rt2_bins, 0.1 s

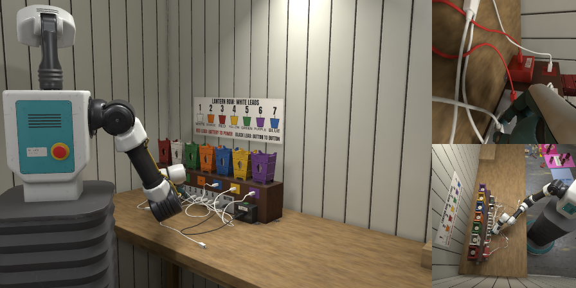R 541 -432 44, 45 -59 -67, 79 61 0, 0, tips 15 36 124, 16 58 126, 7 45 63, -10 43 56, -22 42 51. Base. Camera -1166 -266 530, 97 -18 -14, -18 -98 0

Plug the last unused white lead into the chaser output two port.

0 129 127 128 128 128 128 255 128 128 128 128 128 128 128 128 128 128 128 128 128 128 128 128 128 128
